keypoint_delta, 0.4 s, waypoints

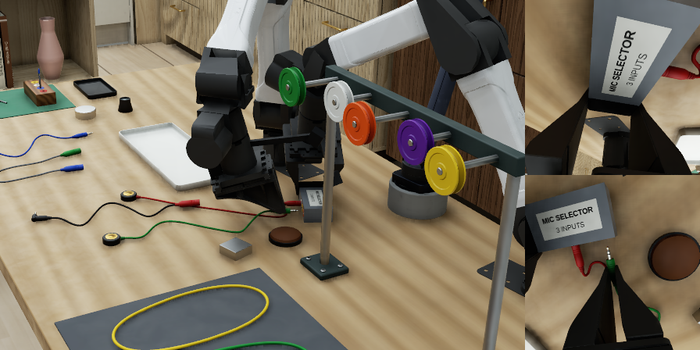R 38 618 1264, 27 96 9, 5 7 -100, 8. L 95 627 1354, -2 92 38, -100 0 -5, 48. Camera 645, 1 41 91, 100 -1 0

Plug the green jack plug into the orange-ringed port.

R501501500502501491501500506 L500500500511500500490500499
